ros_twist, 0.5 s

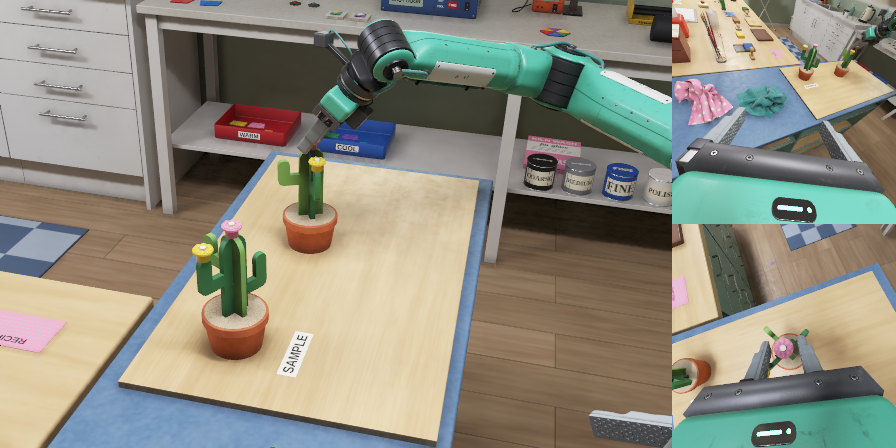R 727 -395 212, 56 -15 -82, -27 -96 -1, 40. L 414 355 301, 71 -54 -45, -60 -80 1, 110. Base. Camera 546 796 750, 10 -86 -50, -99 -13 3

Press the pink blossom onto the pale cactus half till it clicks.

right_twist: {linear: {x: -0.087, y: 0.024, z: 0.083}, angular: {x: 0.00, y: 0.00, z: 0.00}}
right_gripper: {position: 0.040}
left_twist: {linear: {x: 0.000, y: 0.000, z: 0.000}, angular: {x: 0.00, y: 0.00, z: 0.00}}
left_gripper: {position: 0.110}
cmd_vel: {linear: {x: 0.000, y: 0.000}, angular: {z: 0.000}}
